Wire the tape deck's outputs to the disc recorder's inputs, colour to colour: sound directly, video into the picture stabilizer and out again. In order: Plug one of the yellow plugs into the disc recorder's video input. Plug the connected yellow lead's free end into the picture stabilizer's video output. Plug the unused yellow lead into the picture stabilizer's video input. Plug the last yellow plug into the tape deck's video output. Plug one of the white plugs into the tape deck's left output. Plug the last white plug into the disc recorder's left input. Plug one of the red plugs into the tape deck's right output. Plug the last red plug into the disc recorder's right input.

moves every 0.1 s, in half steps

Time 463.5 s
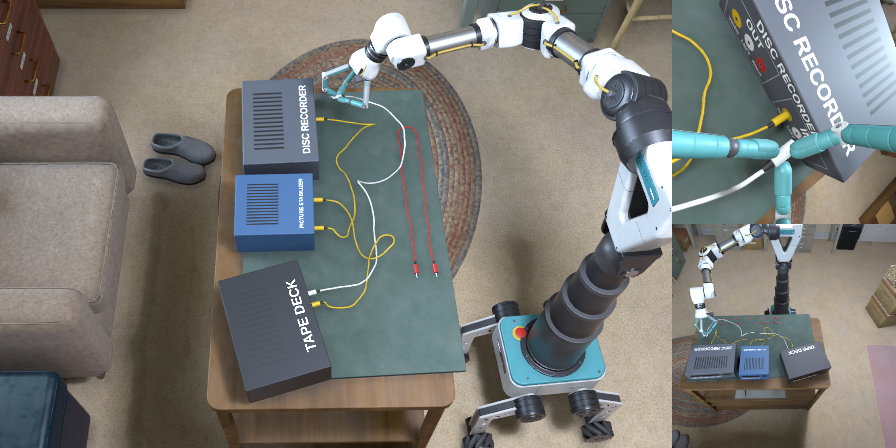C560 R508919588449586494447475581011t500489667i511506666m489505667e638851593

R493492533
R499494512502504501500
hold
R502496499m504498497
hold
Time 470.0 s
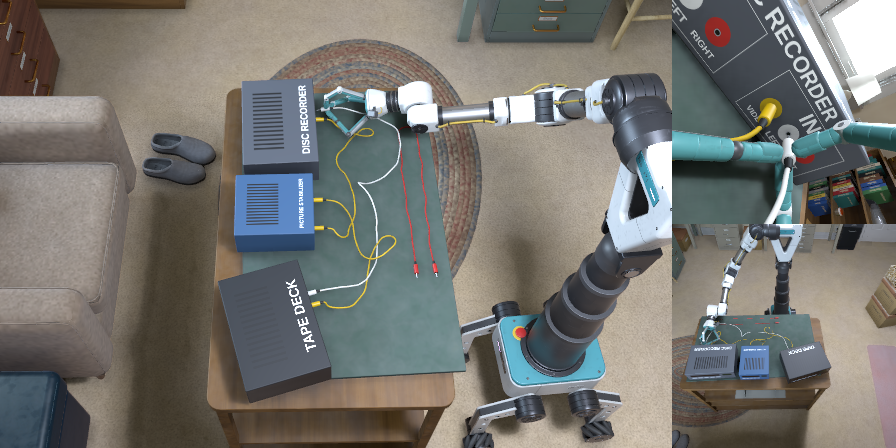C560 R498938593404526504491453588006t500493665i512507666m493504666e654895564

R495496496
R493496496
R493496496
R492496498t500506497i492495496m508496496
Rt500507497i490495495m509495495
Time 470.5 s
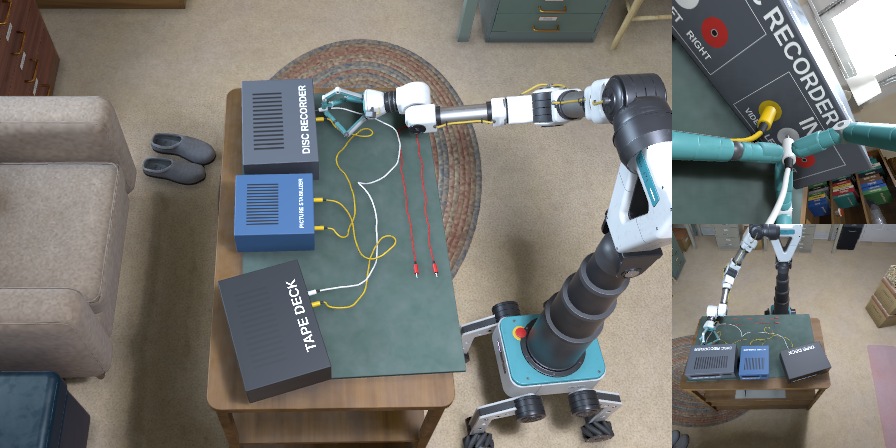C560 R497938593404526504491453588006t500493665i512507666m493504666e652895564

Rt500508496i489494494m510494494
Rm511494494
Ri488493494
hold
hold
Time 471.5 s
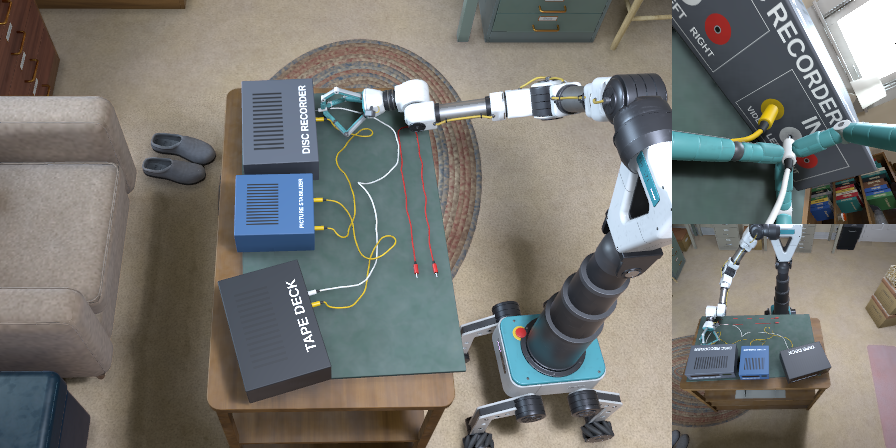C560 R496939593404528501487453587006t500494665i513507667m493504666e651892568

hold
hold
hold
hold
hold
hold
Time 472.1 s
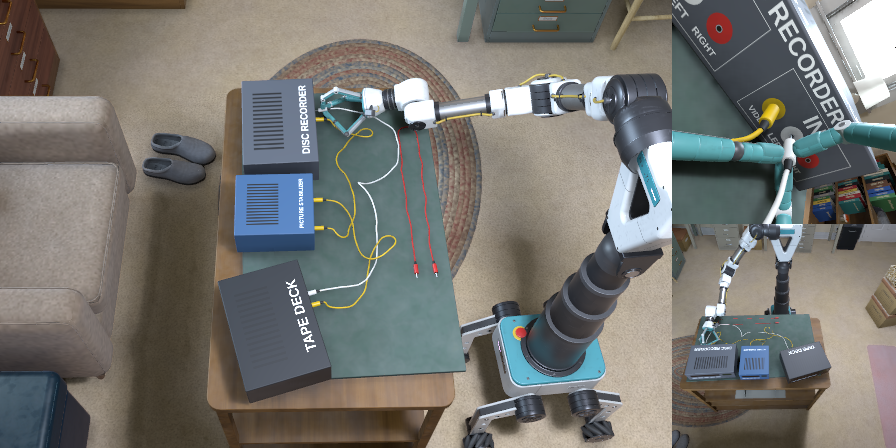C560 R496939593404529501486453587006t500494665i513508667m493504666e651891569

hold
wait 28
R499502496
hold
hold
hold
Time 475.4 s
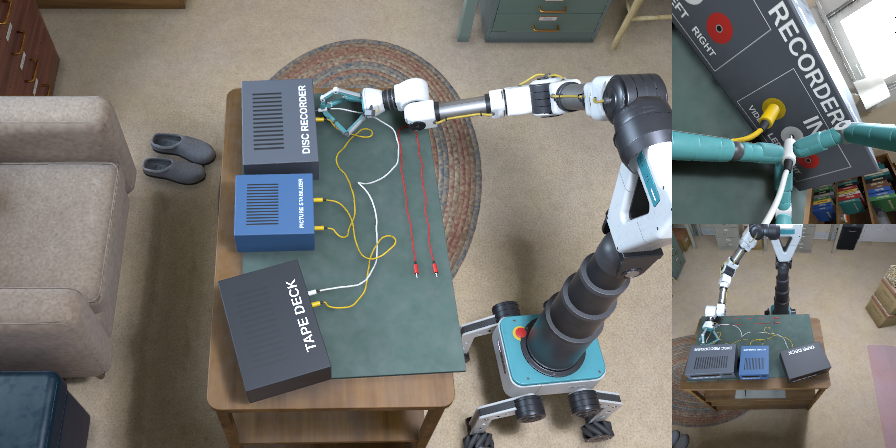C560 R496939593404529501486453587006t500494665i513508667m493504666e651891569

hold
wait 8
R499500496
R499496496
hold
R499494498
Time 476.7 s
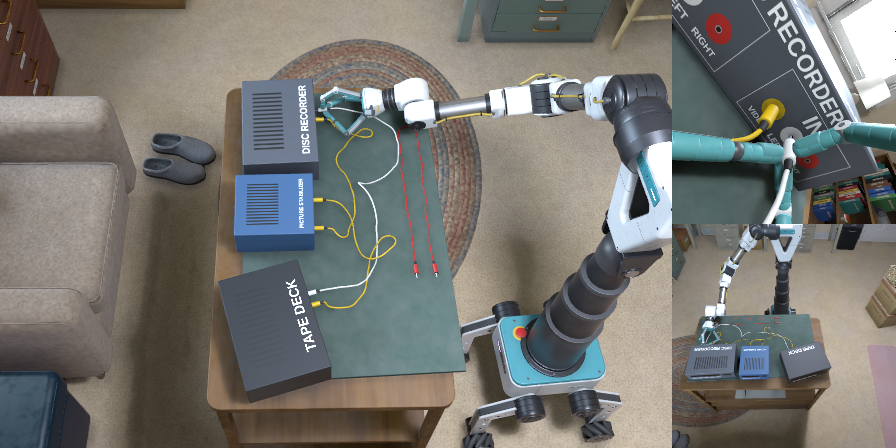C560 R496939593404529501486453587006t500494665i513508667m493504666e651891569

hold
hold
hold
hold
R501496496
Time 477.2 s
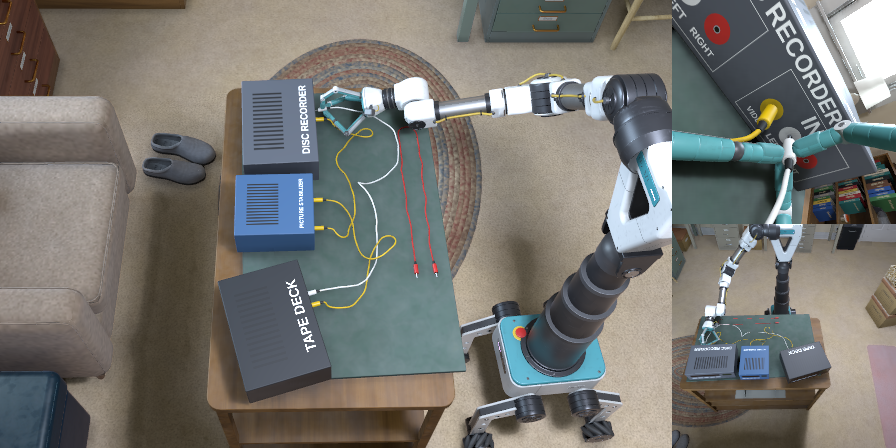C560 R496939593404529501486453587006t500494665i513508667m493504666e651890569

R503494497
hold
R503492497
R501494496
R499494496
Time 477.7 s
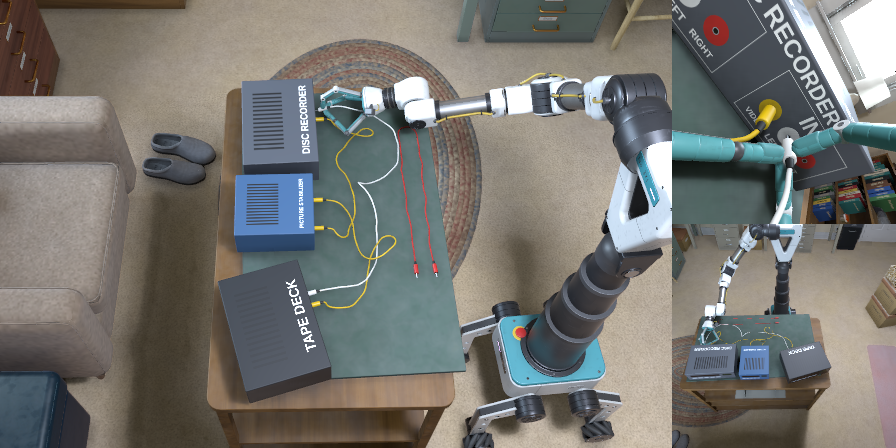C560 R496938593404529501486453587006t500494665i512507667m493504666e651891570

hold
hold
R505496497
R509496496
R513496497500502506500
R513498497501506511500t500505498i491495495m507496496
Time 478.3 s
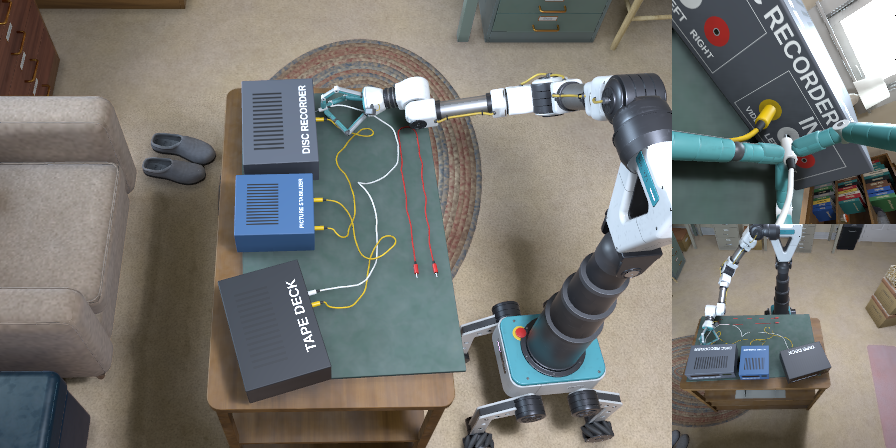C560 R497938593404529501487453587005t500494665i513507667m493504666e652891569

R511500497500508515500
R507500496500508516500
hold
hold
hold
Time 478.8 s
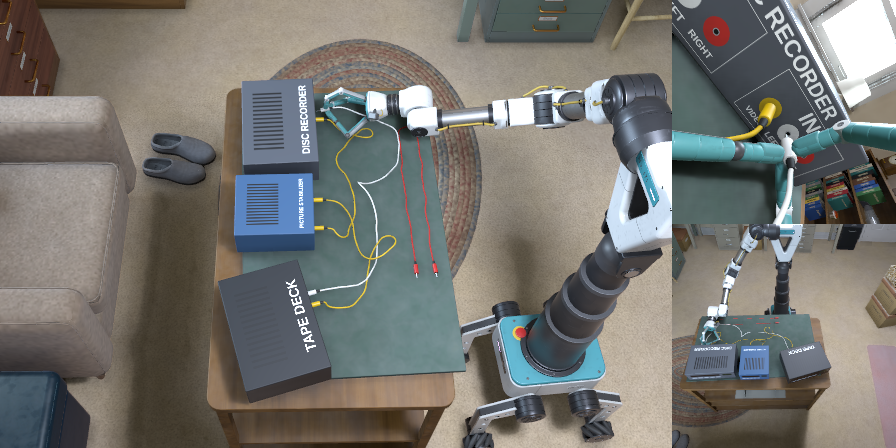C560 R498938593402521504494452588006t500494665i512507667m493504667e653896563

hold
hold
R502496501
R499496502
hold
R498496499
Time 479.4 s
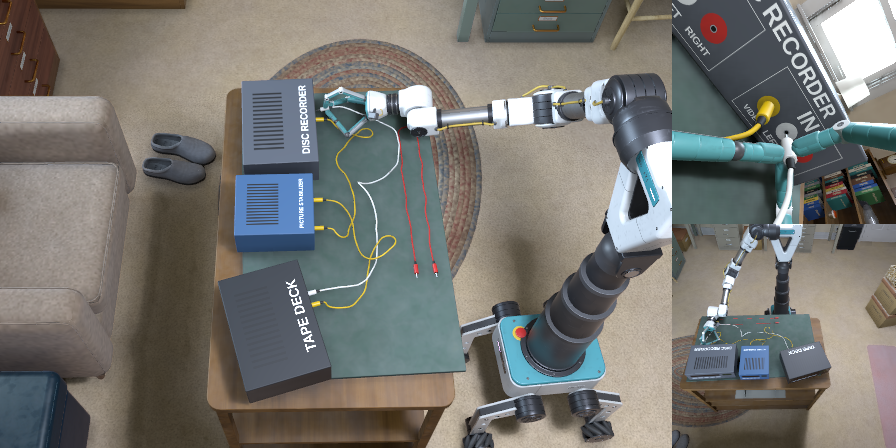C560 R498938594402520505494452588006t500494665i512507667m493504667e653896563

hold
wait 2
R501494496
R499494498
R497494497
R497496497
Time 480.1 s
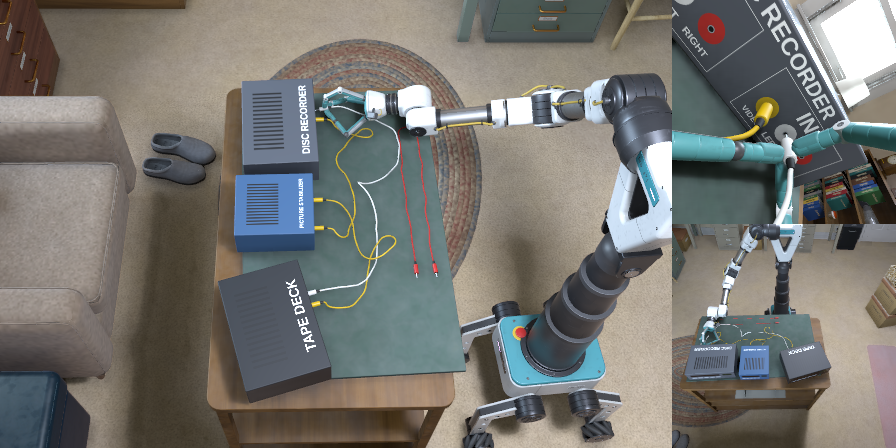C560 R497938594402520505494452588006t500494665i512507667m493504667e652896563

R497496497
R497496497
R495496496
R495496496
Rm508495495
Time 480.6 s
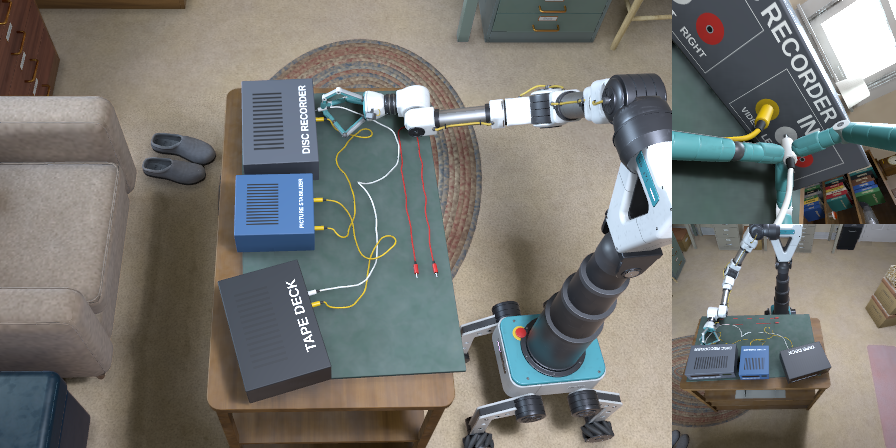C560 R496938594402520505494452588006t500494665i512507667m493504667e651895563

Rt500507497i489494494m509494494
Rt500508496i488493493m511494493
hold
Rm511493493
hold
R499496496499502502500
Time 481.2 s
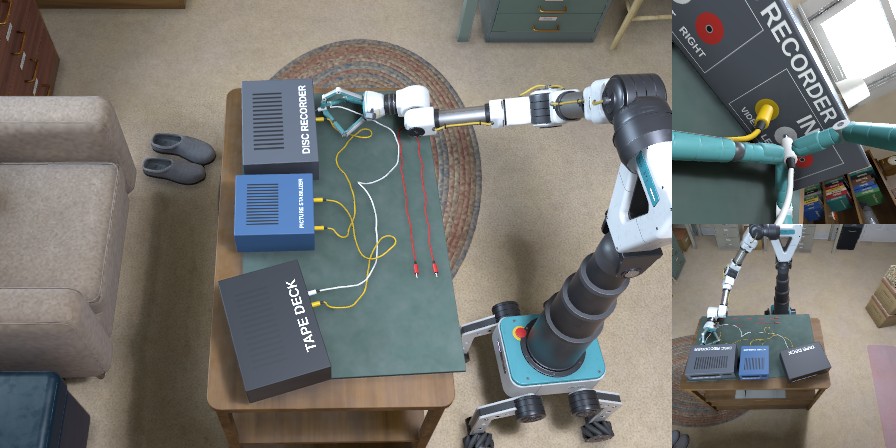C560 R496938594402520505494452588005t500495665i513507667m494504666e651895563

R497496495499506504500
R498496493499510504500
R498496493500512506500
R498498493501510504500
hold
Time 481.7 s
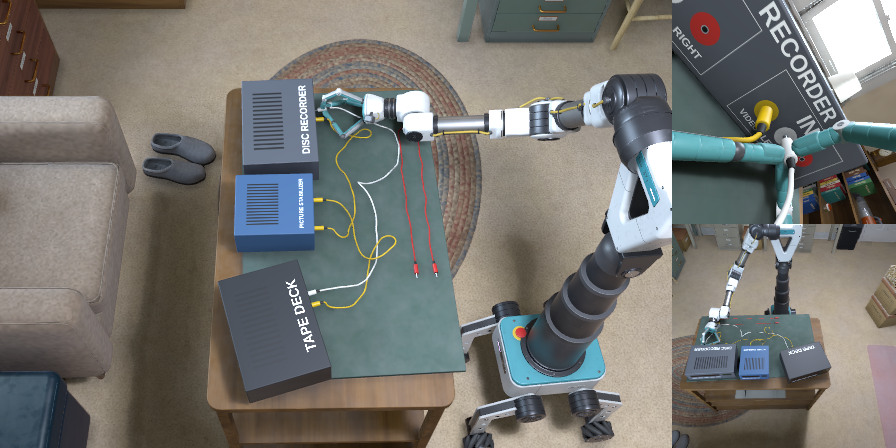C560 R496938594402517510500452588005t500495665i513507667m494504666e651900556

hold
hold
hold
R497498495501502496500
R497502495500502492500
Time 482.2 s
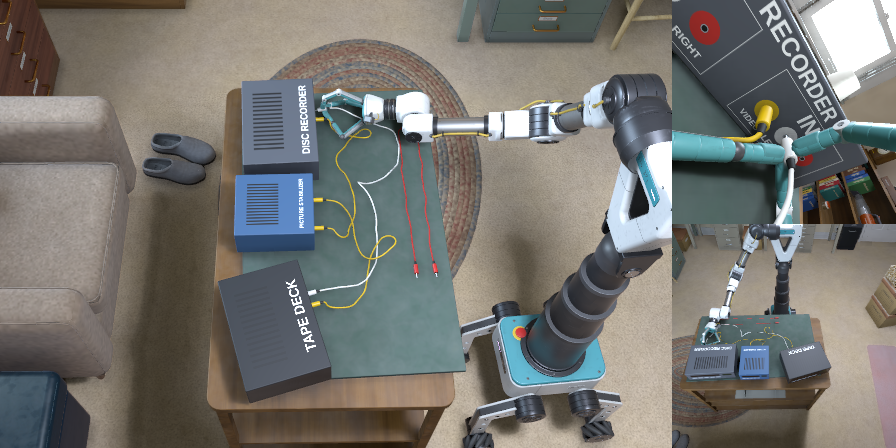C560 R496938594402518511501452588005t500495665i513507667m494504666e650901555

R497504495501500490500
R497506495501500488500
R497506495
hold
hold
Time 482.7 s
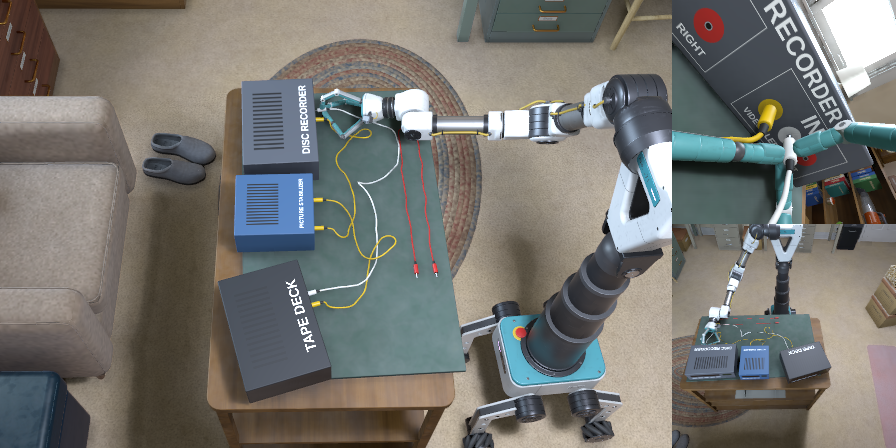C560 R496939594403523511498451587006t500495665i513508667m493504666e650901555

hold
hold
hold
hold
hold
hold
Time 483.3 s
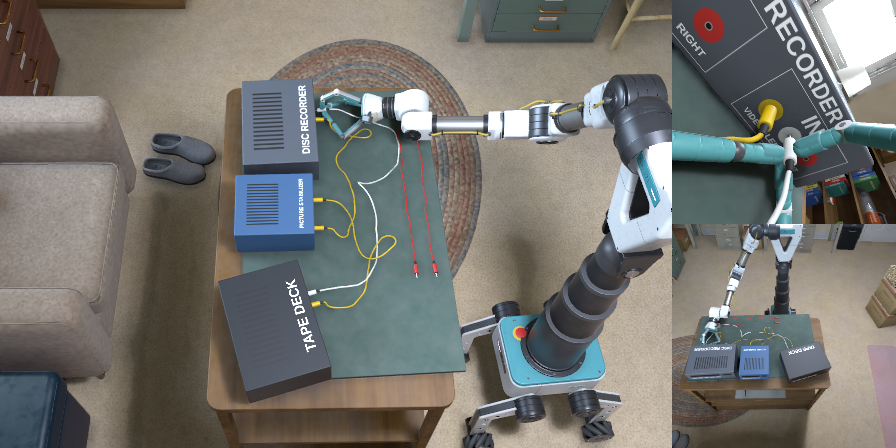C560 R496939594403523511498451587006t500495665i513508667m493504666e650901555

hold
hold
hold
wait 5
R499504496
R497508495499500498500
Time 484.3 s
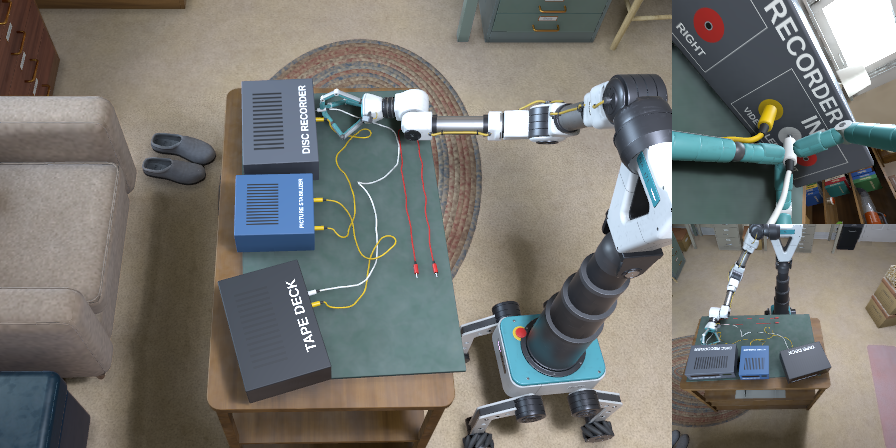C560 R496939594403523511498451587006t500495665i513508667m493503667e650901555

R498510493499500496500
R498512493
hold
hold
hold
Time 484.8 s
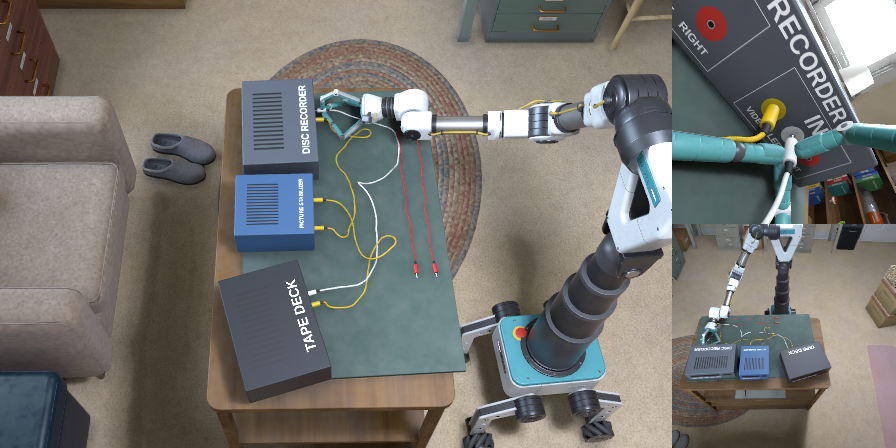C560 R496940593404525511497452588006t500495665i513510666m493503667e649901555

R497508495
hold
hold
R497504495t500505498i490492496m509496495
R497502495t500504499i492493497m508497496
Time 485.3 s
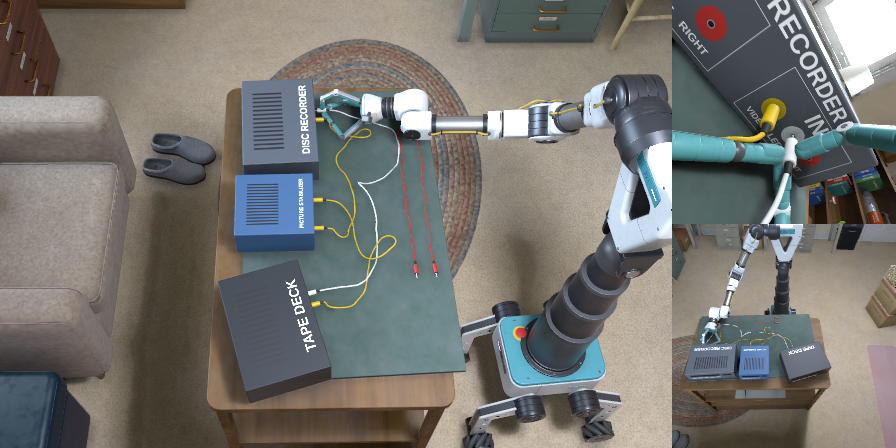C560 R496940594404525511497452588006t500495665i512510666m493502667e649900555

R495500495t500503499i493493497m507498496
R493500496t500503499i494494498m506498497
R491500495t500502499m505499497
R491498495t500502500i495495499
R493498496m505499497
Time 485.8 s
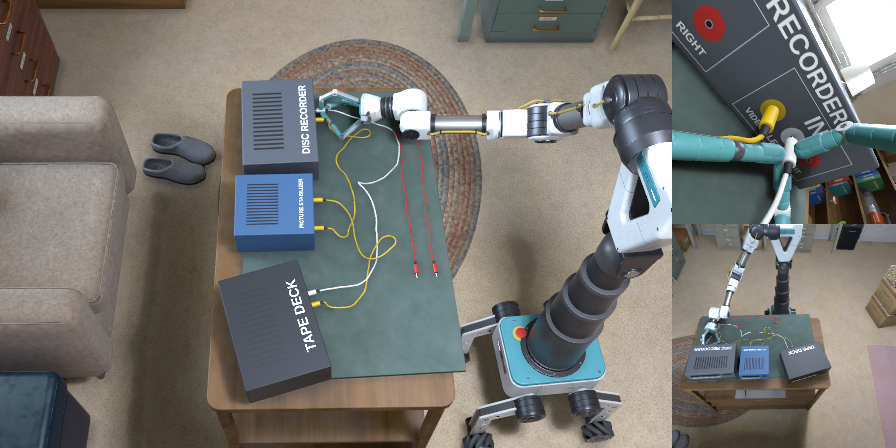C560 R495940594404525511497452588007t500494665i513509666m492503667e649900555

Rt500502500
Ri496496499m505499498
Rt500501500
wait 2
Rt500504498i492494496m508497495
R497500495t500508495i487491493m513494492
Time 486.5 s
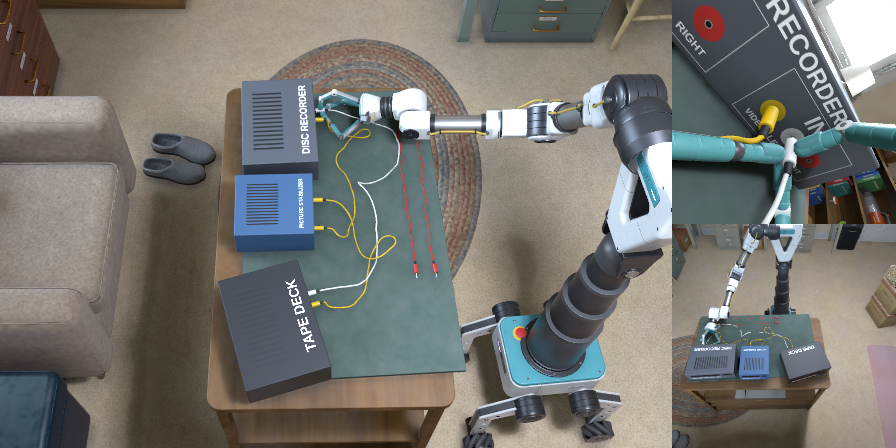C560 R494940594404525510497452588007t500495665i513509667m492503667e648900555

Rt500510494i484490491m515493490
R493502496
R479502494
R464502494
hold
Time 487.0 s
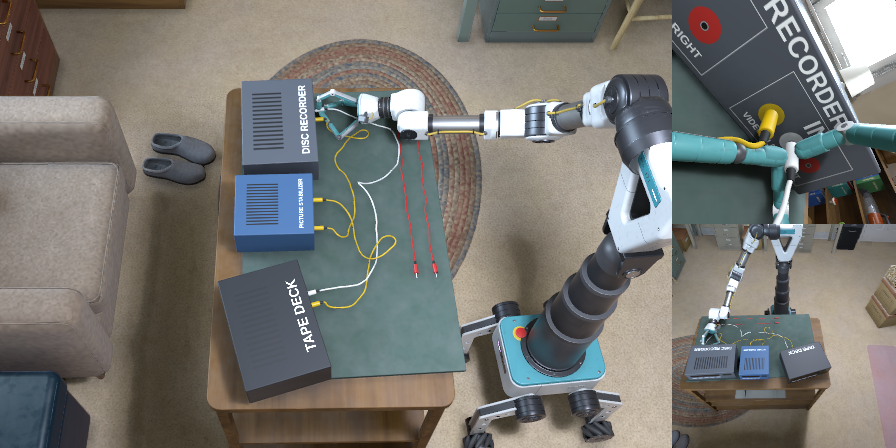C560 R493940593404525511497452587004t500497662i513510666m493500664e647900555

R478502496
R490502497
R496502499
R496502499
hold
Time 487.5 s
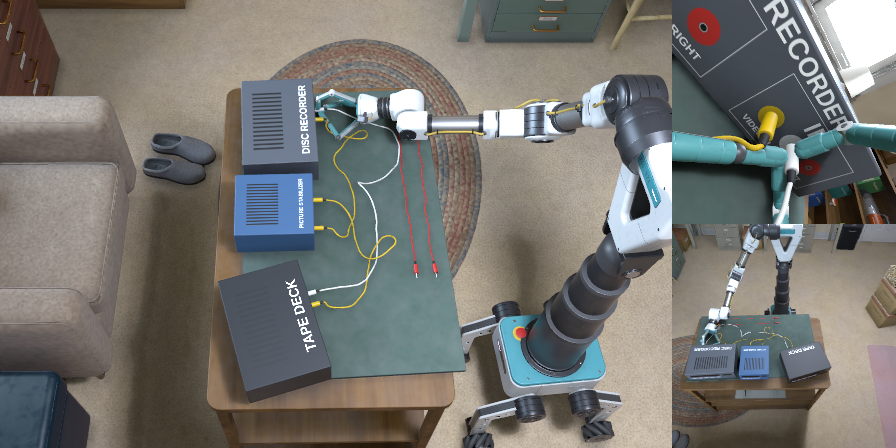C560 R493940593404525510497452587004t500497662i513510666m493500664e646900555

hold
R499498498
R502496499
R502496499
hold
hold
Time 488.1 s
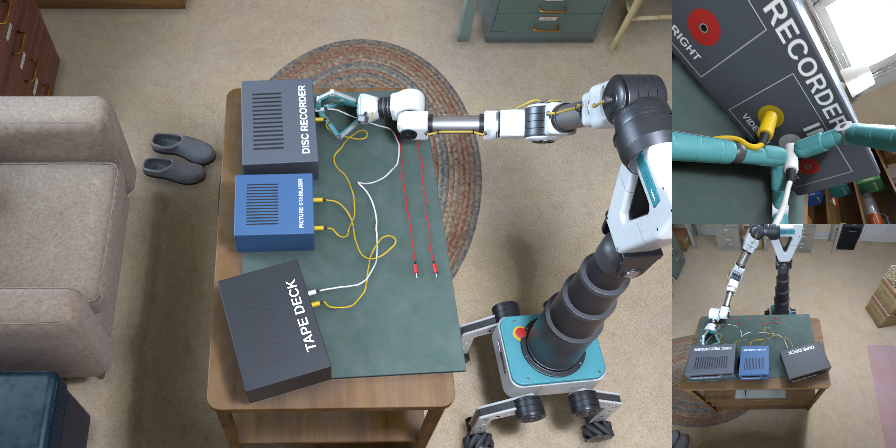C560 R493939593404525510497452587004t500497663i512509667m493500665e647900555

hold
R505498497t500506498i486490492m512497495
R511498499t500497501i493494496m503502499
R511498499t500488504i501499499m494508502
R509498498501498498500t500485504i504501500m491510502
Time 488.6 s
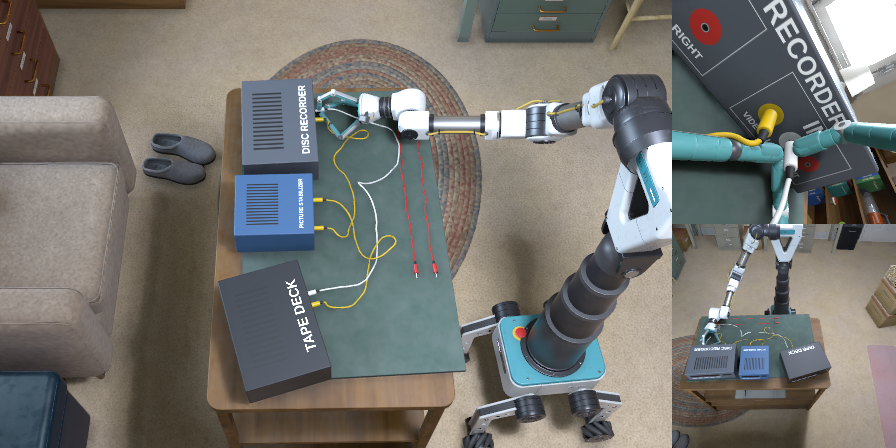C560 R494940593404525511497452588012t500489665i513508667m489504667e648900555

R505496497499492496500t500486503i505502500m491510501
R505494497500486492500t500490502
R504494499501480490500i501501500m498500500
R507496498501478490500t500496501m500499500
R506496500501480490500t500498501m501499500
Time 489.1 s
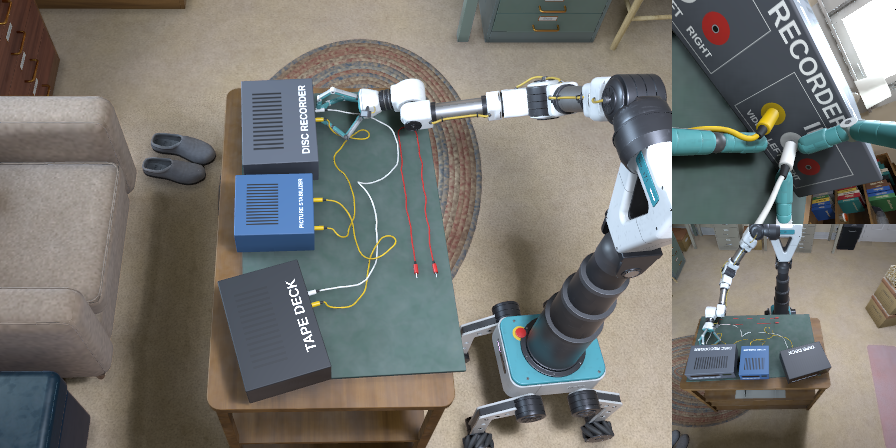C560 R494940593405530500485452586029t500477668i517510667m483510667e649892568

R508496500500484492500t500500501
Rt500501500
Rt500503499
Rt500503499
Rt500503499i498498500m502499500
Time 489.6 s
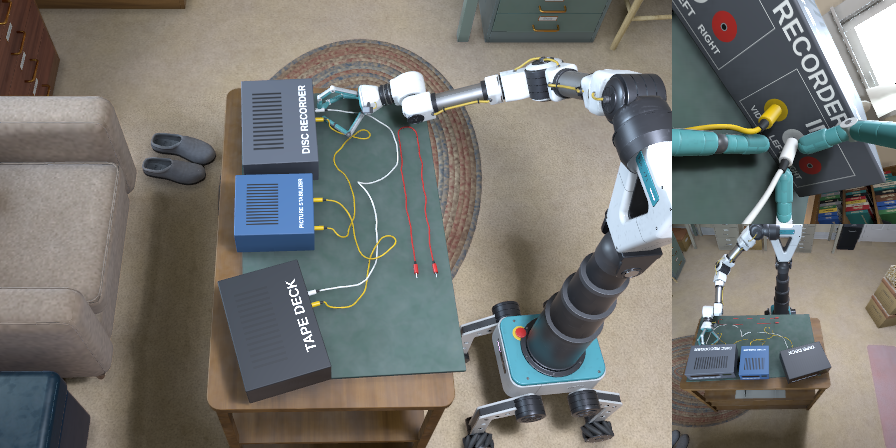C560 R495940593406533495479453585027t500480668i517510667m483510667e648883577

Rt500505500i496497500m504497500
R503496497t500505500i496498500m504497500
Rt500505500i496498500m504498500
Rt500505500i496498500m504498500
Rt500505500i496498500m504498500
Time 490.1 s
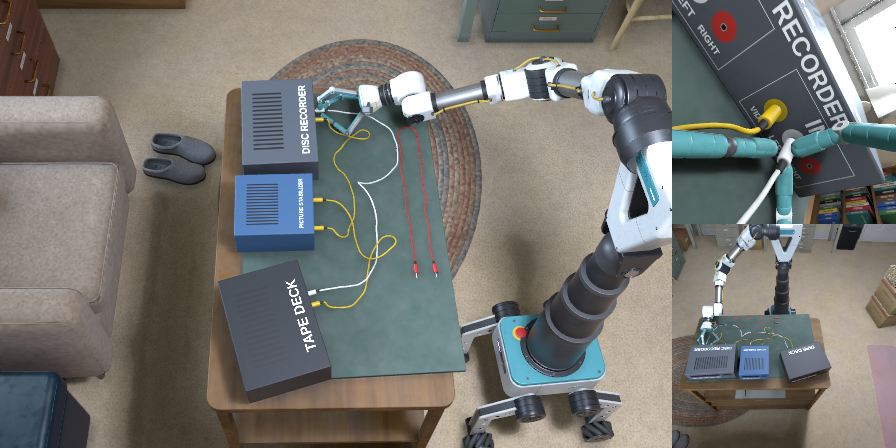C560 R495940593406533495479453585012t500488668i512507668m489506668e648882577

Rt500505500i501500500m504498500
Rt500505500i501501500m500500499
Rt500502498i496498498m503498498
Rt500505496i491495496m507496496
Rt500506495i490494495m509495495
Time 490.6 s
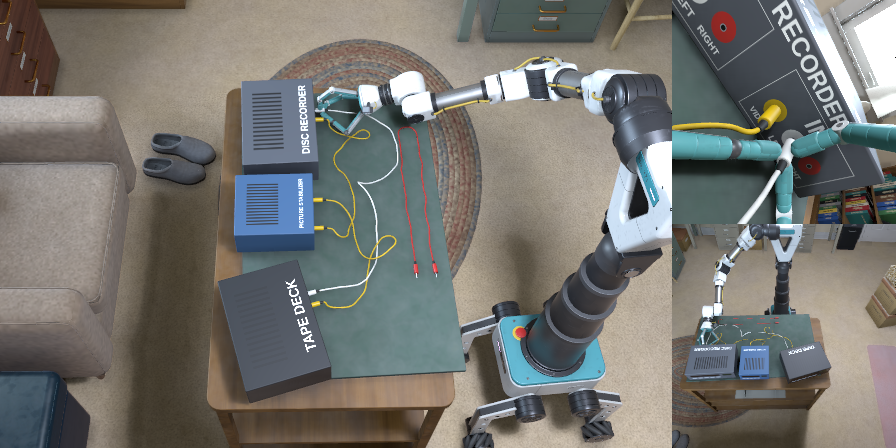C560 R495940593406533495479453585009t500491667i512507667m490505667e648882577

Rt500507496i489494495m509495495
Rt500507496i489494494m510494494
R503500497t500508496i488493494m511494494
R503502497t500509495i486492493m512493493
Ri486492492
R504504495
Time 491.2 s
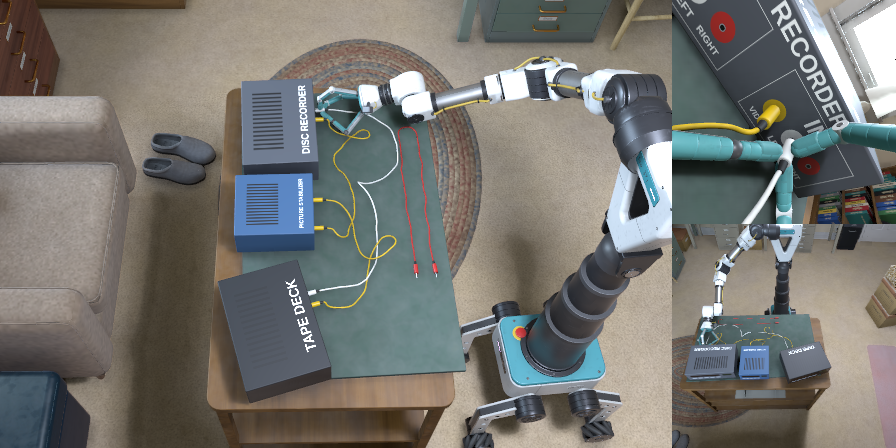C560 R495940593406533495479453585008t500492666i512507667m492505667e647882577

hold
hold
hold
R503504497t500510493i484491491m514492491
R499504496t500511492i483490490m515491490
